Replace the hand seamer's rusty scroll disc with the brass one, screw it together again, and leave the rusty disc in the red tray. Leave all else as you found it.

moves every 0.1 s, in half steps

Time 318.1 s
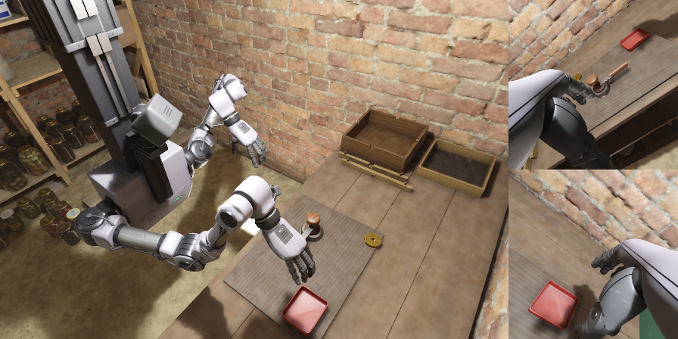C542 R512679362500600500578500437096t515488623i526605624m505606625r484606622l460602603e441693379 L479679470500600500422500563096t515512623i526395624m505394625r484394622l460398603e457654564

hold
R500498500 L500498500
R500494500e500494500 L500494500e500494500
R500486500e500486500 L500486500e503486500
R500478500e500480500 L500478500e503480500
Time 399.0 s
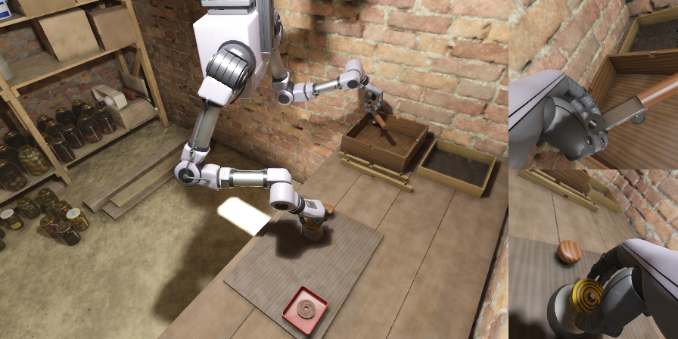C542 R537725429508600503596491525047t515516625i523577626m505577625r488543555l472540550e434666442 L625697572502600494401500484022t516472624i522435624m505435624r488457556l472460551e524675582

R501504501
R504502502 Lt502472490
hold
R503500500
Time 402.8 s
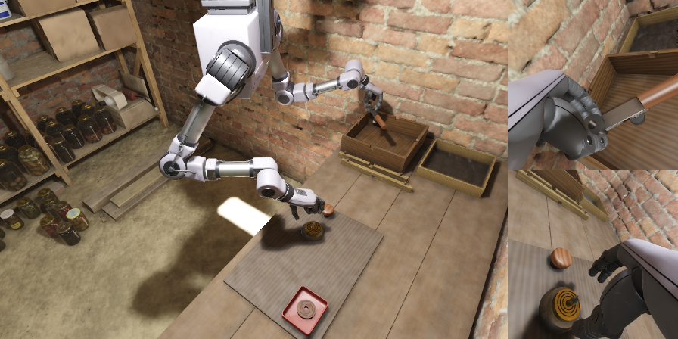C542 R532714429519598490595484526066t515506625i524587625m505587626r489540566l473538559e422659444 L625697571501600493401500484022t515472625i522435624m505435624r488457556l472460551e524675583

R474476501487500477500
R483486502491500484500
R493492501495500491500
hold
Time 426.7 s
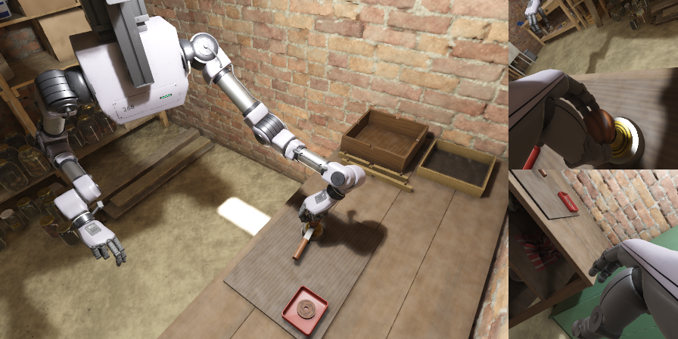C542 R369710387511593465585474455066t515506625i524587625m505587626r489540566l473538559e299653479 L538719428499600499599501510049t516486624i523422625m505422625r488458556l473462552e502653474

Lt499505500i501494500m500495500r500501505l500501505
Lt499502500i500497500m500498500r500501505
L500502500501480499500r500501506l500501505
L500502500501454499500t500499500r500501505l500500503
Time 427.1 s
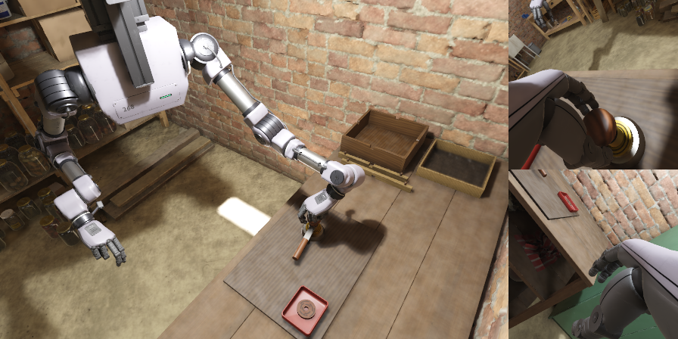C542 R369710387511593466585474455066t515506625i524587625m505587626r489540566l473538559e299653479 L538719428500600500598500521056t515489624i524418625m505418625r489460563l473463558e501654475

L500502503500426500500t500499500
L501500501500402500500r500500502l500500501
L500500503499390501500
L497500500499388501500
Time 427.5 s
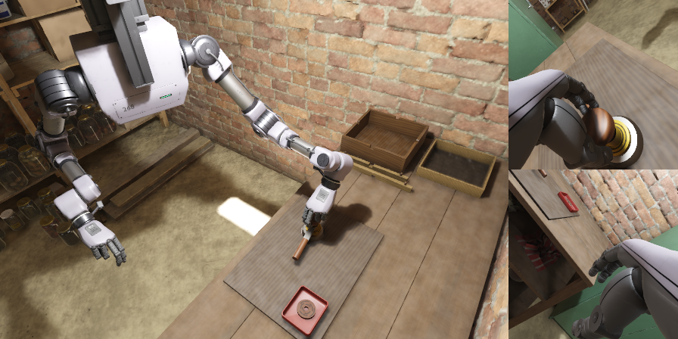C542 R369710388511593466585474455066t515506625i524587625m505587626r489540566l473538559e299653479 L538719428500600501568499573055t515489624i524418625m505418625r489460566l473463559e499662498

L497498500497388500500
L499498499497386500500
L500500500499388499500
L500500497499388499500
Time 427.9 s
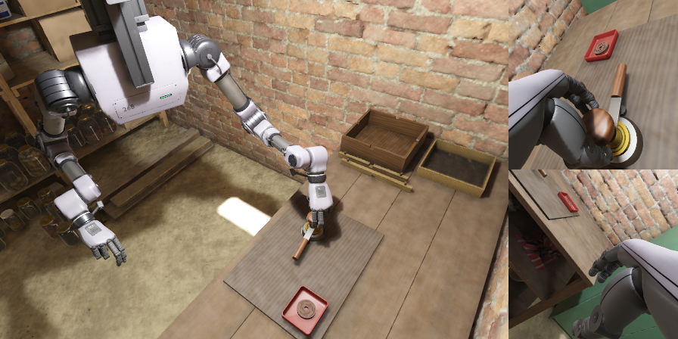C542 R369710388511593466585474455066t515506625i524587625m505587626r489540566l473538559e299653479 L538719428499600501481499598055t515489624i524418625m505418625r489460566l473463559e487670514

L499500499499388499500
L499500499500388497500
L500498497500388497500
L500498497501388499500
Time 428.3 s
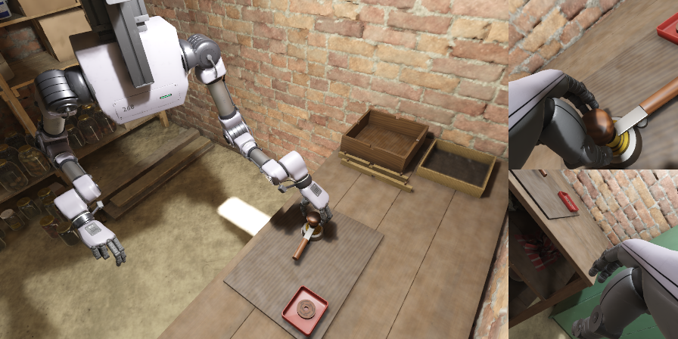C542 R369710387510593465585474455066t515506625i524587625m505587626r489540566l473538559e299653480 L538719428498600499415499552055t515489624i524418625m505418625r489460566l473463559e468677506

L501500499501390499500
L501500499503386497500
L501500499503388497500
L501498499501388499500
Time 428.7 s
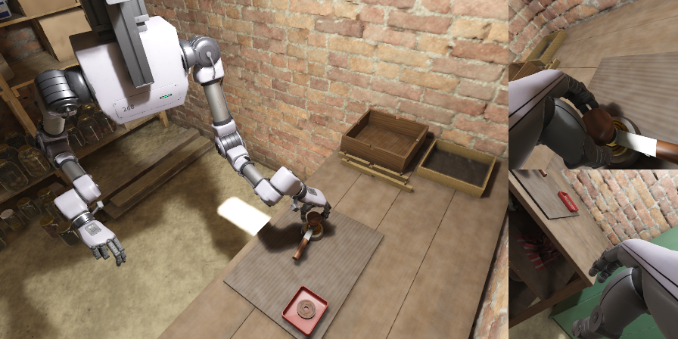C542 R369710387510593465585474455066t515506625i524587625m505587626r489540566l473538559e299653480 L538719428499600499404499471055t515489624i524418625m505418625r489460566l473463559e462676487

L500498500503388500500
L501498499503390500500t500499500i500501500
L501498499503402500500t500496500i500504500m500504500
L501496501503420500500t500492500i499507500m500507500
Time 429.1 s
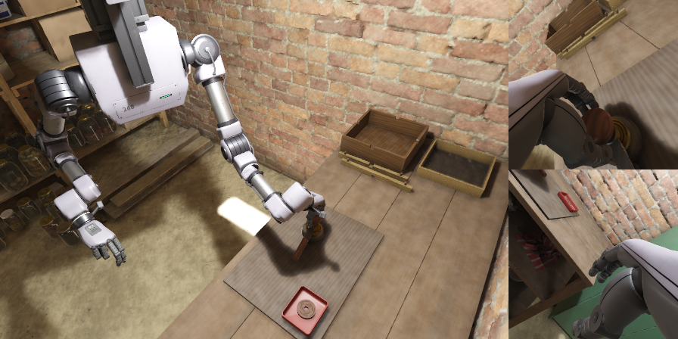C542 R369710387511593465585474455066t515506625i524587625m505587626r489540566l473538559e299653479 L538719428500600499451499413051t515487624i523420625m505420625r489460566l473463559e471667469

L500496503503468500500t500490500i499510500m500510500
L500500500503528500500t500497500i500501500m500501500
L497504500501572501500t501488498i500504499m500505498r500500498l500499499
L497504500500598503500t502476494i499510497m500510496r500500497l500500497
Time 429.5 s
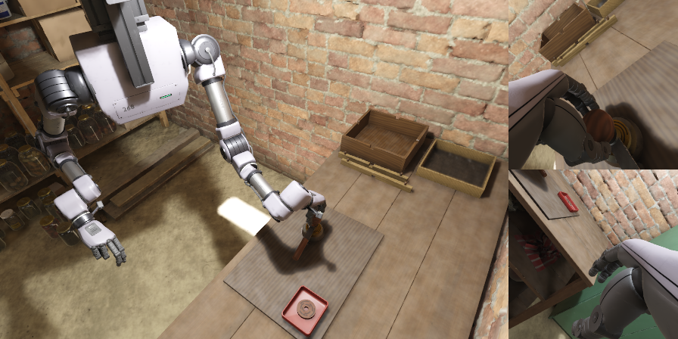C542 R369710387511593466585474455066t515506625i524587625m505587626r489540566l473538559e299653479 L538719428499600500430499428044t516482624i523423625m505423625r489460565l473462559e469668471

L499504501500608500500t502471492i499514497m500514496
L499502501499614499500r500500497l500500498
L499502501499614499500t502470492i499516497m500516496r500500497l500500498
L499504501499612499500l500500498
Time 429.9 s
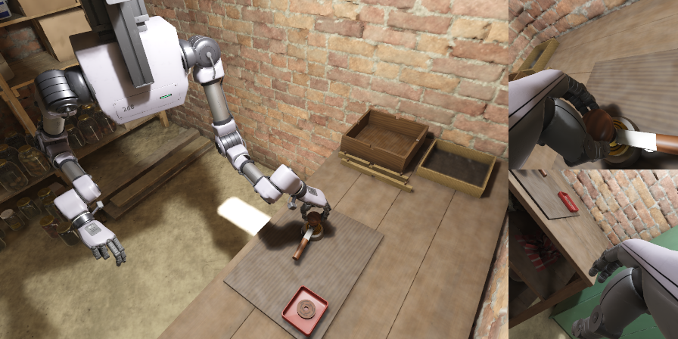C542 R369710387511593466585474455066t515506625i524587625m505587626r489540566l473538559e299653479 L538719428499600500400499503042t515481624i523424625m505424625r489460561l473462555e462676489

L499504501499614499500r500500497l500500498
L500504503499614499500
L500504503500612500500t503469491r500499497l500499498
L500504503499614501500
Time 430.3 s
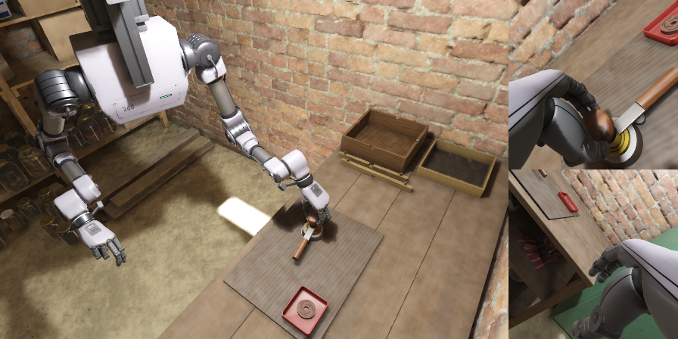C542 R369710387511593466585474455066t515506625i524587625m505587626r489540566l473538559e299653479 L538719428499600501435499576042t515482624i523425625m505424625r488459558l473462553e470676508

L501506501499614501500
L501506501497614500500r500499499l500499498
L501504501497612500500
L501504501499614501500
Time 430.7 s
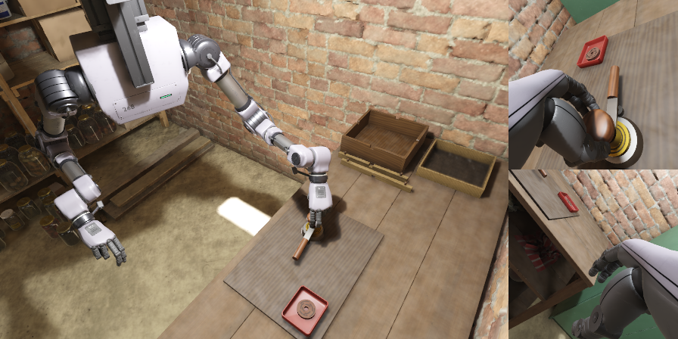C542 R369710388511593466585474455066t515506625i524587625m505587626r489540566l473538559e299653479 L538719428500600501513499599042t515482624i523425625m505425625r488458556l472461551e489669514

L501506501499612501500r500499499l500499499
L503504500499612501500t502471493i499513498m500513497l500499500
L503504500499614501500t500487498i500506499m500506499
L503506500499612501500t499500500i500501500m500501500r500501501l500501500
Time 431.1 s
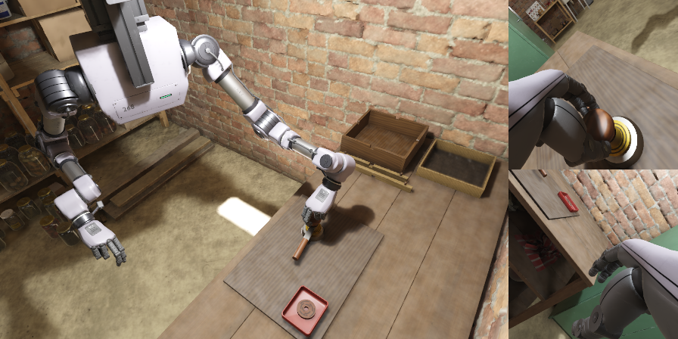C542 R369710388511593465585474455066t515506625i524587625m505587626r489540566l473538559e299653479 L538719428500600500576500565043t516482624i523424625m505424625r488457556l472460551e500661495

L500504500501598501500t499501500i500500499m500500499l500501500
L499504499501580501500t499501500i500501500m500500499
L497502500501554501500t499501500i500501500m500499500
Lt500501499i500499500m500498500
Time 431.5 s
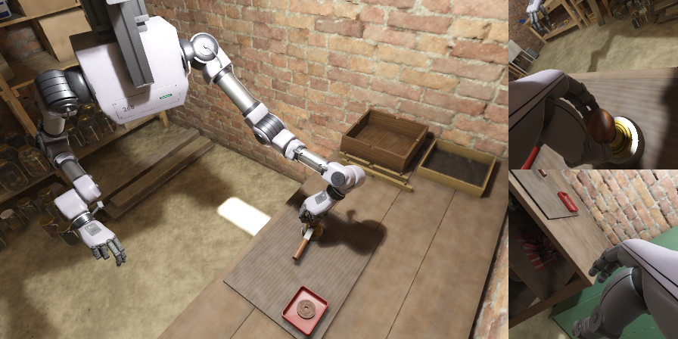C542 R369710387511593465585474455066t515506625i524587625m505587626r489540566l473538559e299653479 L538719428499600500599501511048t516486624i523423625m505423625r488458557l472461551e502653474

L499500501t500505500i500495500m500494501r500500501l500500501
L500500500i501493500m500495500r500501505l500501504
Lt499503500i500496500m500498500r500501505l500501504
L500500500500480500500t499500500i500499500r500501506l500501505
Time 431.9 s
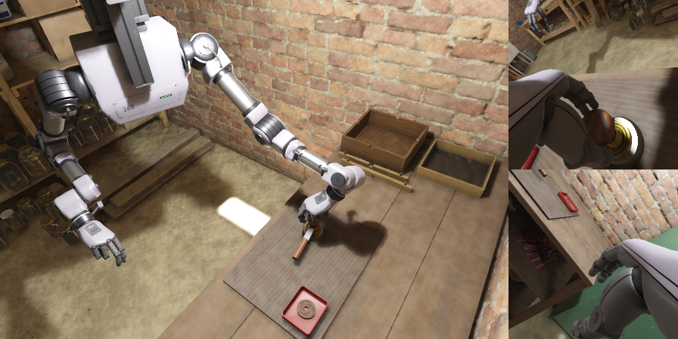C542 R369710387511593466585474455066t515506625i524587625m505587626r489540566l473538559e299653479 L538719428499600500599501510057t515490624i524417625m505418625r489459561l473462554e501653473

L500500500500454500500i500501500r500500505l500501505
L501502501501426499500t500499500r500500504
L501500501500402500500r500500502
L499500501500390500500l500500501
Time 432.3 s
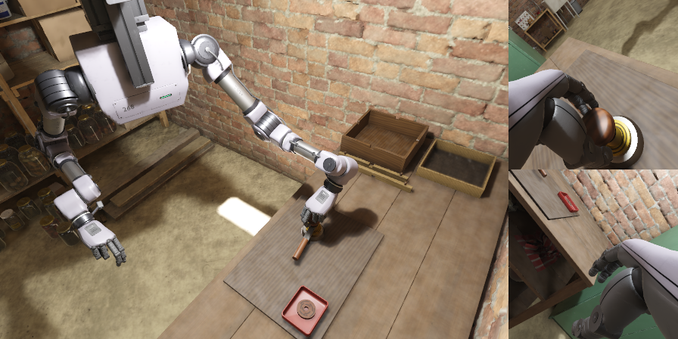C542 R369710387511593466585474455066t515506625i524587625m505587626r489540566l473538559e299653479 L538720428500600501582499557056t515489624i524418625m505418625r489460566l473463559e500660490

L499500501499386501500
L499500499497388500500
L499498499499388499500
L499498499499388499500
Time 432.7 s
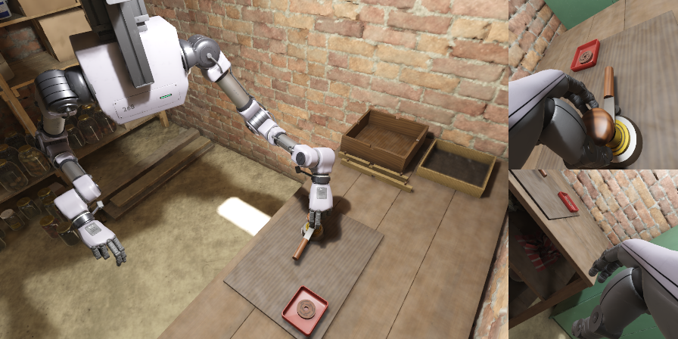C542 R369710388511593466585474455066t515506625i524587625m505587626r489540566l473538559e299653479 L538719428499600502502498600056t515489624i524418625m505418625r489460566l473463559e491668512

L499498499499386499500
L500500497497386497500
L500498497497386497500
L500498497500388497500
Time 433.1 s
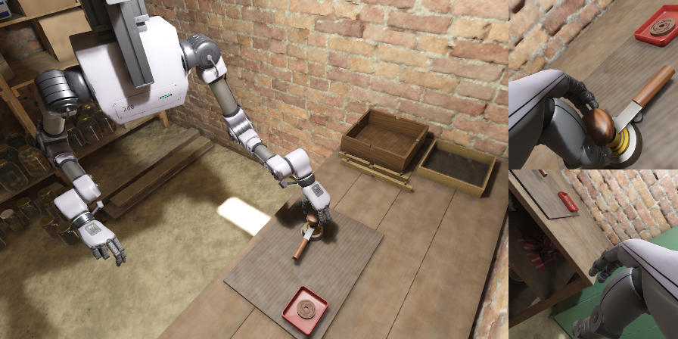C542 R369710387510593466585474455066t515506625i524587625m505587626r489540566l473538559e299653479 L538719428498600500434499575056t515489624i524418625m505418625r489460566l473463559e472675510

L501500499501388499500
L500500497501386499500
L501498499503388497500
L501498499503388497500
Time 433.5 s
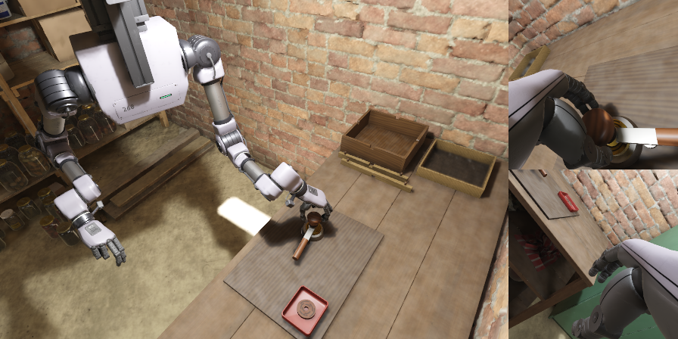C542 R369710387510593465585474455066t515506625i524587625m505587626r489540566l473538559e299653480 L538719428499600499400499492056t515489624i524418625m505418625r489460566l473463559e462677492

L501498499501388499500t500499500i500501500
L501498499503400500500t500496500i500504500m500504500
L501496499503420500500t500492500i499508500m500507500
L500498500503470500500t500490500i499510500m500510500
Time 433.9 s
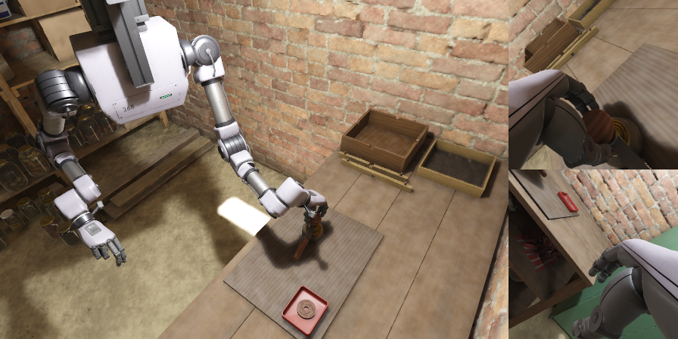C542 R369710387511593465585474455066t515506625i524587625m505587626r489540566l473538559e299653479 L539719427500600499426499433046t515484624i523423625m505422625r489460566l473463559e467671475

L500500500503526500500t500496500i500501500m500501500
L499502501500572500500t501486497i500504499m500506498r500500498l500500498
L497502500500598500500t502474493i499510498m500511496r500500497
L499502501500610500500t502471492i499513498m500514496l500500497
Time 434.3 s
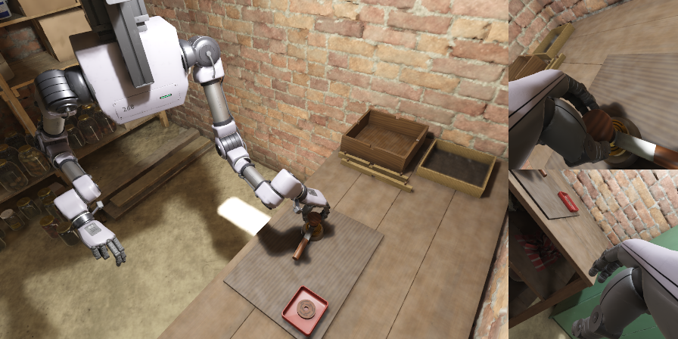C542 R369710387511593466585474455066t515506625i524587625m505587626r489540566l473538559e299653479 L538719427499600500402499482043t516481624i523424625m505423625r489460564l473463558e463675484

L500502503499610499500t502469492i499516497m500516496r500500497
L500502503499614499500m500516496r500500497l500500498
L500504503499616499500i499514497l500500498
L501504504499614499500r500500497l500500498
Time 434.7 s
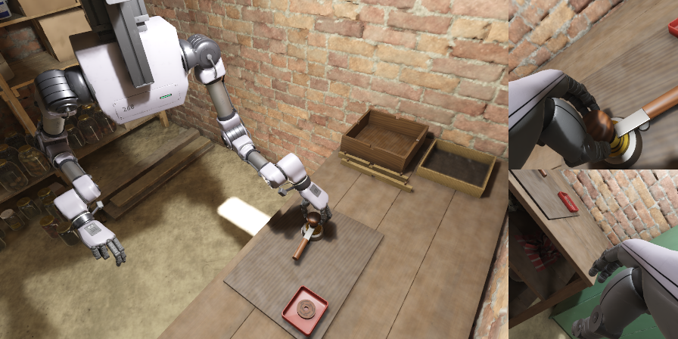C542 R369710387511593466585474455066t515506625i524587625m505587626r489540566l473538559e299653479 L538719427499600501421499562042t516482624i523426625m505425625r489460560l473463555e466677503

L501504504497614500500
L503506503499612501500t501468491r500499497l500499498
L503506503499612501500
L503504503497612500500
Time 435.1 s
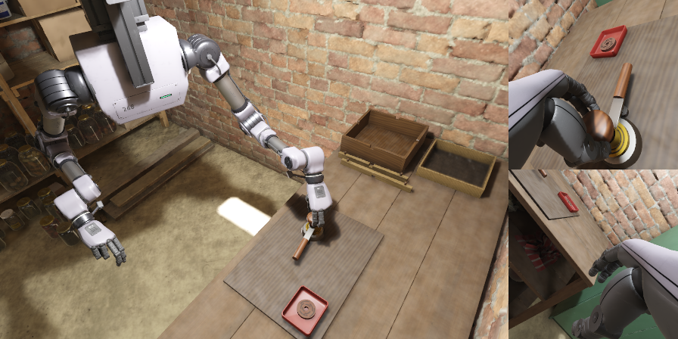C542 R369710388511593466585474455066t515506625i524587625m505587626r489540566l473538559e299653479 L537719428499600501492499600042t516482624i523426625m505425625r488459557l473462553e484671514

L504504502497614500500r500499499l500499498
L506504500497614500500
L506504500499614501500t500471493i499512498m500513497r500499499
L506506500499612501500t499487498i500506499m500506499l500500501
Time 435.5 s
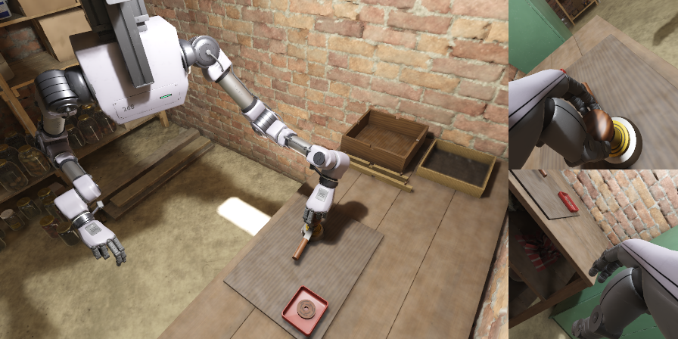C542 R369710388510593465585474455066t515506625i524587625m505587626r489540566l473538559e299653479 L538719429500600501568500573042t516482624i523425625m505424625r488458556l472461551e498663501

L506506497499614501500t500501500i500501500m500501500r500501501
L503504497499600501500i500501500m500500499r500501501
L500502497500580500500t499501500i500501500m500500499
L499502501501552499500t499500500i500501500m500499500
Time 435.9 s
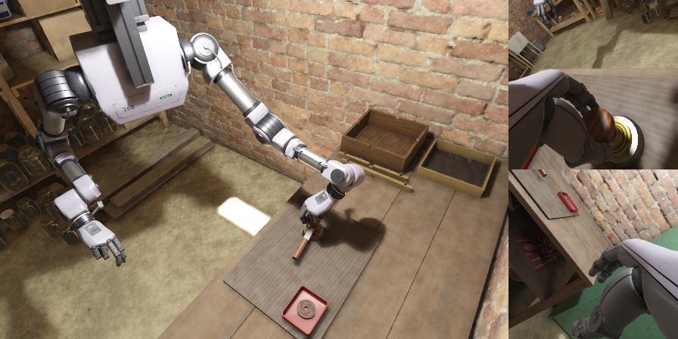C542 R369710387510593465585474455066t515506625i524587625m505587626r489540566l473538559e299653479 L538720428500600499599501515047t516485624i523423625m505423624r488459557l473461552e502655477

L499500501503524500500t500501500i500500499m500498501
Lt499506500i500496500m500494501r500500501l500501501
L500500500500500500500i501494500r500501505l500501504
Lt499503500i500495501m500497500r500501505l500501505
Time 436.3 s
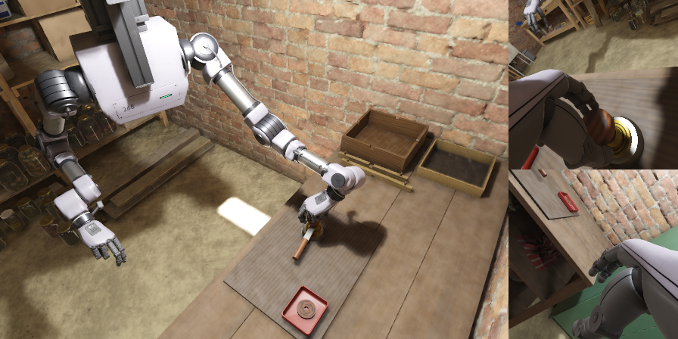C542 R369710387511593466585474455066t515506625i524587625m505587626r489540566l473538559e299653479 L538720428499600500600501510057t516490624i524418625m505418625r489459560l473462555e502653473

Lt499500500i500499500r500501506l500501505
Lm500501500r500500504
Lt500499500r500500503l500500502
Lt500499500r500500502
L503502500
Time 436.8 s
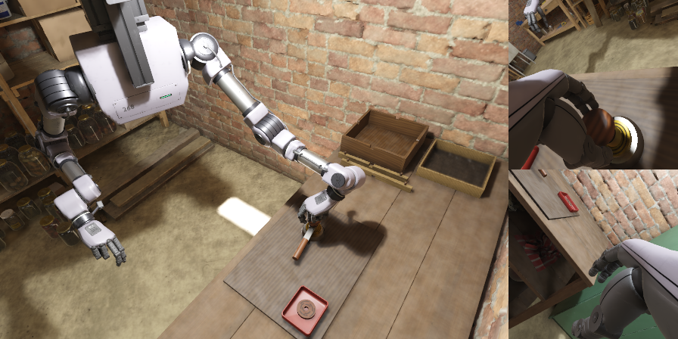C542 R369710387511593466585474455066t515506625i524587625m505587626r489540566l473538559e299653479 L538720428499600500599501510056t515489624i524418625m505418625r489460565l473463559e502653473

hold
hold
hold
L500500500500472500500
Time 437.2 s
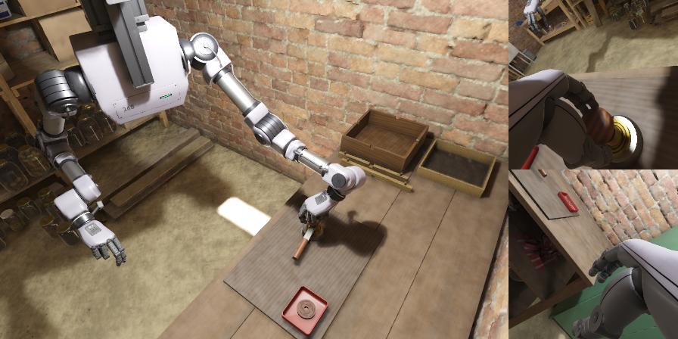C542 R369710387511593466585474455066t515506625i524587625m505587626r489540566l473538559e299653479 L538720428499600500599501510055t515489624i524418625m505418625r489460566l473462559e502652473

L500500500500442500500
L498500504500416500500
L499500501500398500500
L497500500500390500500
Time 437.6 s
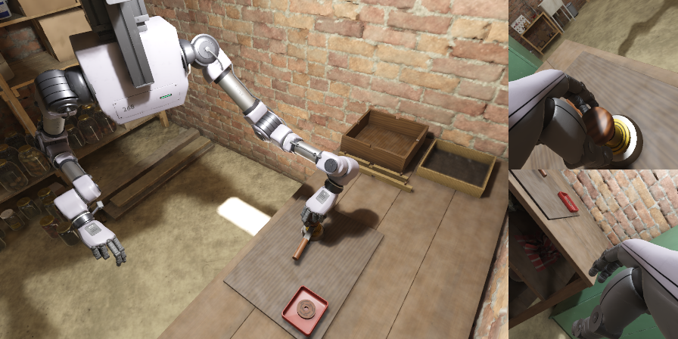C542 R369710387511593466585474455066t515506625i524587625m505587626r489540566l473538559e299653479 L539720428500600501578499562055t515489624i524418625m505418625r489460566l473462559e500661493

L496500498499386501500
L497498500497384500500
L497498500497388500500
L497498497497390500500
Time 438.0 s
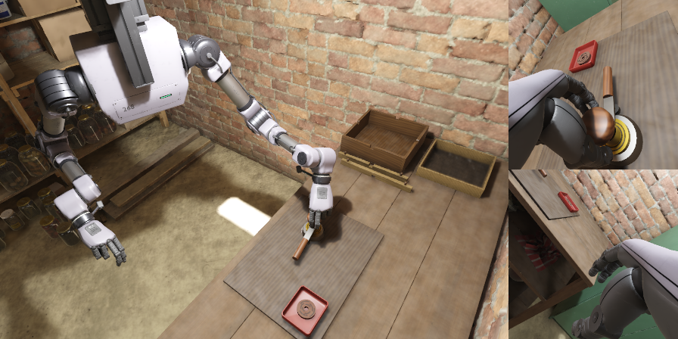C542 R369710388511593466585474455066t515506625i524587625m505587626r489540566l473538559e299653479 L538720428500600502516498599055t515489624i524418625m505418625r489460566l473462559e490668513

L497500497499388499500
L499500499499390499500
L499498499500388497500
L500498497500386497500
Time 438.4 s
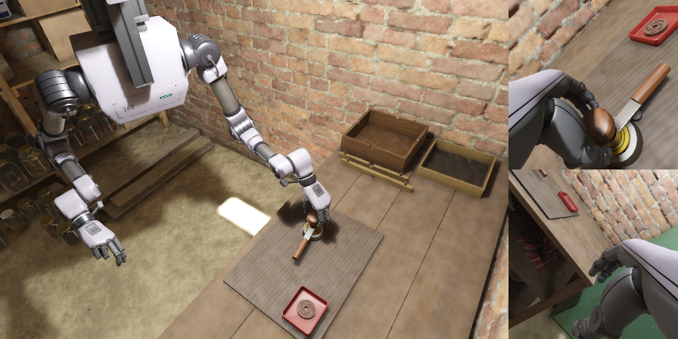C542 R369710388510593466585474455066t515506625i524587625m505587626r489540566l473538559e299653479 L538720428498600500430499572055t515489624i524418625m505418625r489460566l473462559e472676509

L500500497500386497500
L501500499501388499500
L499498499501390499500
L499498499503388497500
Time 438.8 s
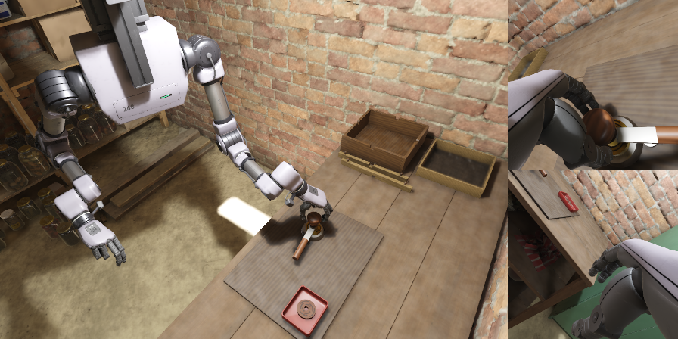C542 R369710387510593465585474455066t515506625i524587625m505587626r489540566l473538559e299653480 L538719428499600499400498495055t515489624i524418625m505418625r489460566l473462559e462676491

L500498500504392499500t500498500i500502500m500502500
L501496499503408500500t500495500i499505500m500505500
L501498499501432499500t500492500i499508500m500508500
L499500499501486499500t500489500i499510500m500505500
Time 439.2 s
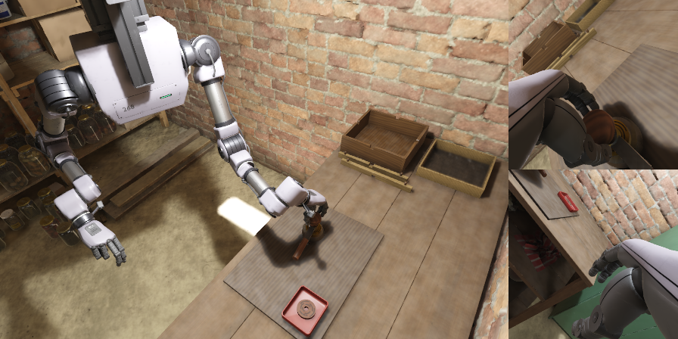C542 R369710387511593465585474455066t515506625i524587625m505587626r489540566l473538559e299653479 L538719428500600499425499434047t515485624i523423625m505423625r489460566l473462559e467671475

L497500500501540501500t500501500i500505500m500501500
L499502501501580501500t501491498m500506498r500500499l500500499
L499504501500604500500t501479495i499510498m500512496r500500497l500500498
L496504501499612499500t502468491i499514496m500515495l500500497
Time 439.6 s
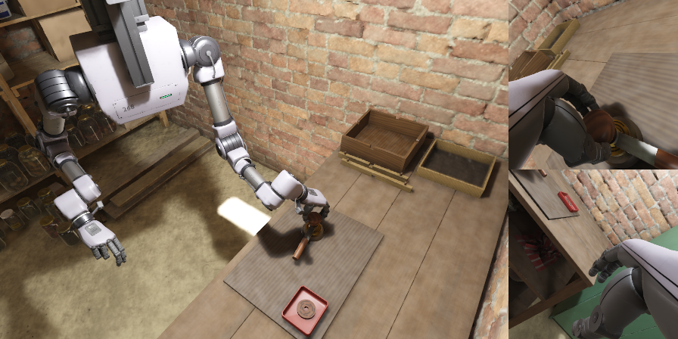C542 R369710387511593466585474455066t515506625i524587625m505587626r489540566l473538559e299653479 L538719428499600500403499478043t515483624i523425625m505424625r489460565l473462558e463675486

L499502501499614499500t502470492i499515497r500500497
L499502501500614500500t502469492i499516497m500516496r500500497l500500498
L499504501499612501500l500500498
L500504503499614501500r500500497l500500498
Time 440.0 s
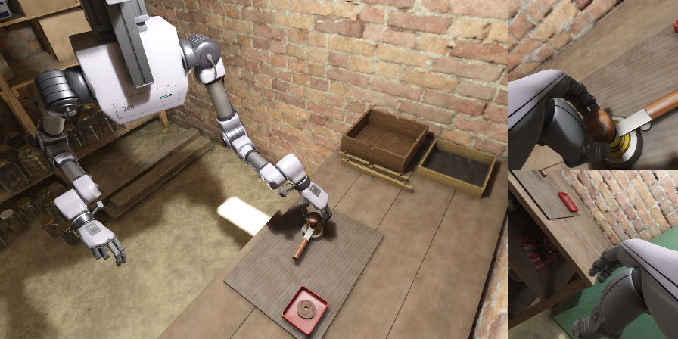C542 R369710387511593466585474455066t515506625i524587625m505587626r489540566l473538559e299653479 L538719428499600501418499558042t515482624i523426625m505425625r489460561l473462555e467677505

L498504504497614500500
L498506504497612500500t502468491r500499497l500499498
L500506503499612501500
L500504503500610503500
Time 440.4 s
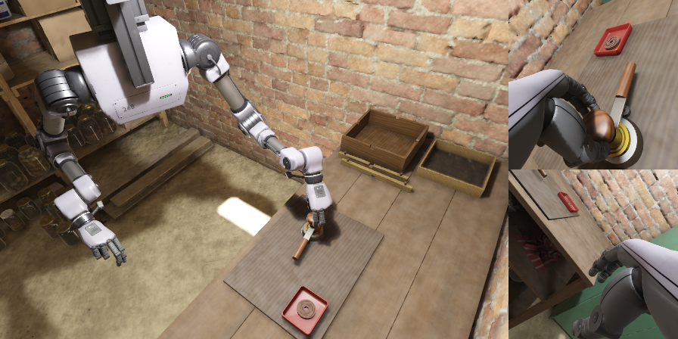C542 R369710388511593466585474455066t515506625i524587625m505587626r489540566l473538559e299653479 L538719428500600501488499599042t515483624i523426625m505425625r488459558l473462553e486670514

L500504503499614501500r500499498l500499498
L501506501499614501500
L501504501499612501500t502476495i499512498m500512497r500499499
L501504501499610501500t500492499i500504499m500504499r500500501l500500501
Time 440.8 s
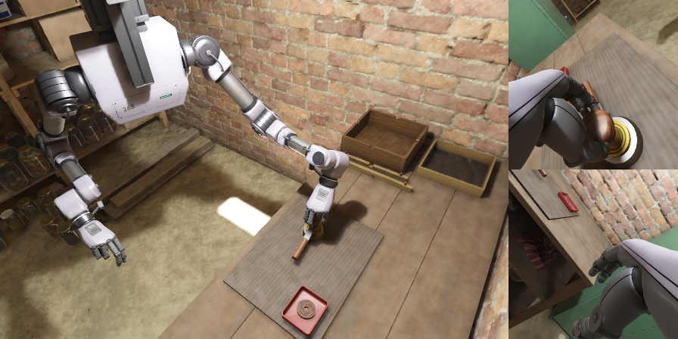C542 R369710387511593465585474455066t515506625i524587625m505587626r489540566l473538559e299653479 L538719428500600500566500575042t515482624i523425625m505425625r488458556l472461551e499663500

L501506501501610501500t500501500i500499500m500499500r500501501
L499504501501594501500r500501501l500501501
L496502501501572501500t500501500
L499500501501542501500i500499500m500499500
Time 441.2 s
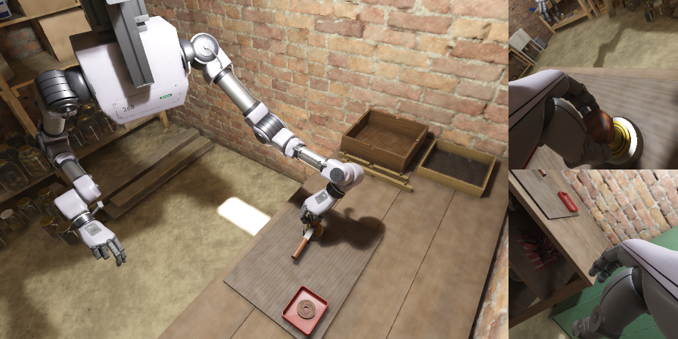C542 R369710387510593465585474455066t515506625i524587625m505587626r489540566l473538559e299653479 L538720429500600499599500517047t515485624i523424625m505423625r488459557l473461552e501654476

L499500499t500501500i500497500m500497500
L499500499500504500500t499505500i501494500m500494500r500501503l500500502
Lr500501506l500501504
Lt500503500m500498500l500501505
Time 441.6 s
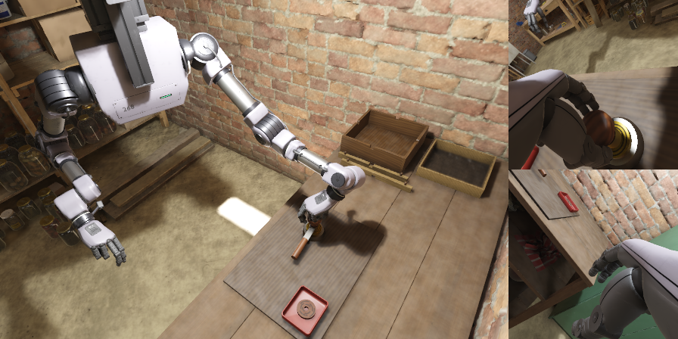C542 R369710387511593466585474455066t515506625i524587625m505587626r489540566l473538559e299653479 L538720428499600499600501510056t515489624i524419625m505418625r489460560l473462554e502653473

L500500500501496499500t500499500r500500505l500501504
L500500500501472499500r500500503l500500503
L501502501500444500500r500500503
L501502501500418500500
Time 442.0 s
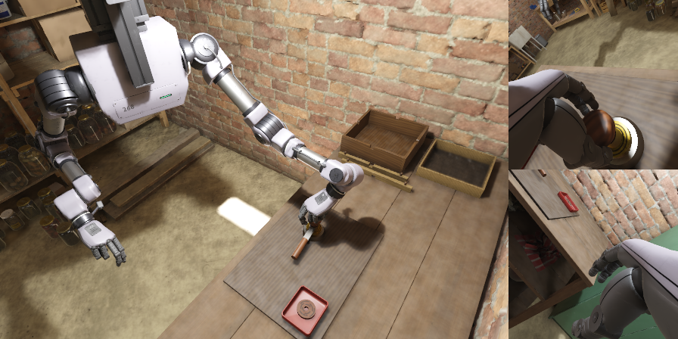C542 R369710387511593466585474455066t515506625i524587625m505587626r489540566l473538559e299653479 L538720428500600500595500530056t515489624i524418625m505418625r489460565l473462559e501656480

L500500500500398500500l500500501
L499500501499390501500
L499498501497388500500
L499498499497386500500
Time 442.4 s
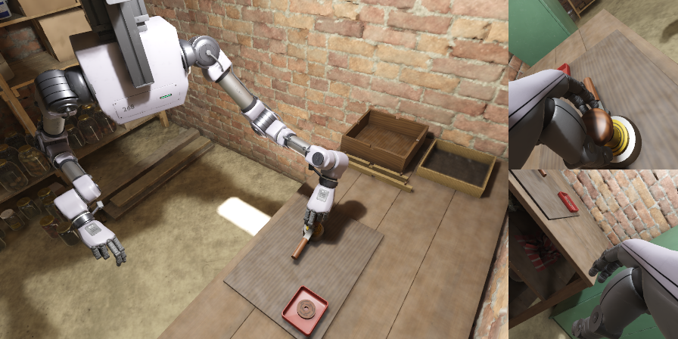C542 R369710388511593466585474455066t515506625i524587625m505587626r489540566l473538559e299653479 L538720428500600501546499589056t515489624i524418625m505418625r489460566l473462560e496665505

L497500497497388500500
L499500499497390500500
L500498497499386499500
L500498497499388499500
